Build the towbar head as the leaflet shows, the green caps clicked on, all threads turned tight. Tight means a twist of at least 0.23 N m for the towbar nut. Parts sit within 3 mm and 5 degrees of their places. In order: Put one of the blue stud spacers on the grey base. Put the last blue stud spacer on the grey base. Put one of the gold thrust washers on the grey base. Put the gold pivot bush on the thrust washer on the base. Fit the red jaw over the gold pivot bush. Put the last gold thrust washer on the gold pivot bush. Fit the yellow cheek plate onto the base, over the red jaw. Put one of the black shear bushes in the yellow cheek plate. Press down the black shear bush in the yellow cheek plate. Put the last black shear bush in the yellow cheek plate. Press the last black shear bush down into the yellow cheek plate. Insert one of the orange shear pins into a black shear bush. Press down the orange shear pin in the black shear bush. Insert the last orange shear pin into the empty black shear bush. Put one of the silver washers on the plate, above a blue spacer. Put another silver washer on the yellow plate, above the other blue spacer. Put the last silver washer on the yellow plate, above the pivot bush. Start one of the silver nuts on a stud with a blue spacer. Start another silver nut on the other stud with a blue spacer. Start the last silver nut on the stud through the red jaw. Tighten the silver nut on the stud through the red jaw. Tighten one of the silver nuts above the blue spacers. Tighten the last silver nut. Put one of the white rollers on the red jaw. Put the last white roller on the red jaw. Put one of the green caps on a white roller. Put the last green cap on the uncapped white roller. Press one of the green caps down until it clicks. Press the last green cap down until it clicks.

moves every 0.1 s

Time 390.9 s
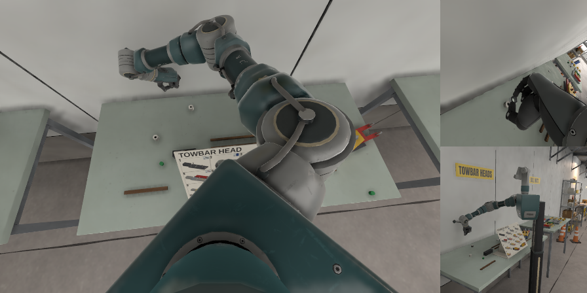C570 R451646380500600500582500558005t518532606i518560608m507545563r490542556l478542551e506573347 E451569

R538466489499517500500
R542473483500517500500e533480512
R539477475500517499500e528473510
R530479464500517499500e518471507
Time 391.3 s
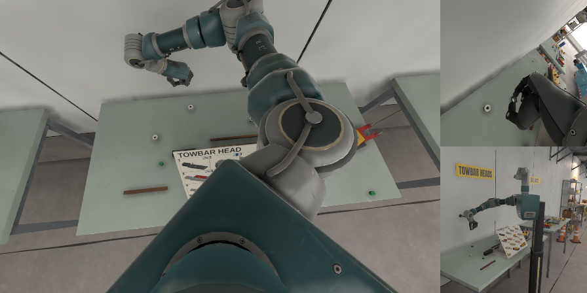C570 R467634372500600500593500536005t518532606i518560608m507545563r490542556l478542551e519563352 E451569

R519480456500517499500e511472504
R509482451499516500500e501475502
R503485452499516500500e492475501
R500494460499514499500e487482499
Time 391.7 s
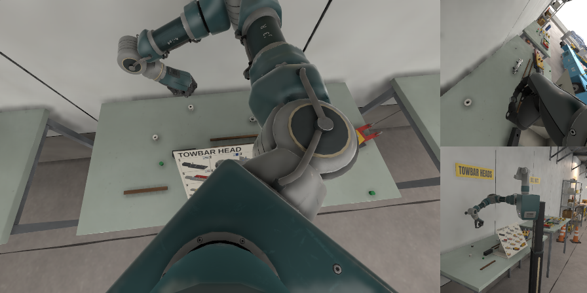C570 R470627354499600501599500514005t518532606i518560608m507545563r490542556l478542551e521552354 E451569

R500503471499510499500e488490499
R500506484499506500500e494497500
hold
hold
